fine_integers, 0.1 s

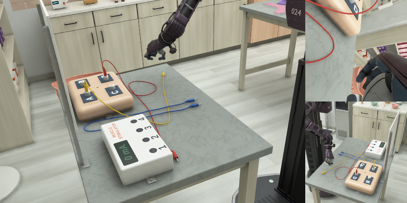R 332 -556 95, -26 -39 -88, 81 -59 2, 13, tips 15 21 90, 14 58 92, 6 37 62, -8 34 55, -18 33 50. Base. Camera 879 560 582, -36 -79 -49, -89 46 -9
33168,-55595,9547,25303,12827,-6181,1340,1456,2124,9011,1414,5753,9167,557,3695,6223,-811,3382,5541,-1797,3313,5008,0,0,0

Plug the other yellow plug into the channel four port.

30574,-56435,6190,23572,13210,-7340,1365,1383,2065,8977,1479,5785,9118,558,3705,6178,-814,3441,5463,-1726,3323,4931,-15,9,-1
